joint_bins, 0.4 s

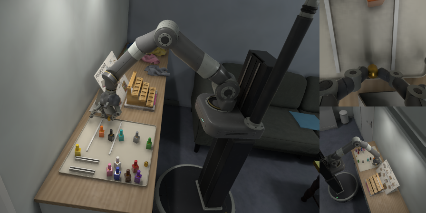R joints 8 52 -12 93 6 41 -24, 638 -171 828, 4 -1 -100, 96 -26 4, 14, tips 0 -19 175, 30 100 174, 0 18 178, -30 100 174. Torso joints 797. Base. Camera 558 920 1687, -16 -81 -57, -99 10 13

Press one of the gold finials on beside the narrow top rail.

125 112 124 131 120 143 127 0 128 128 128 128 122 131 128 128 128 128 126 128 128 128 128 128
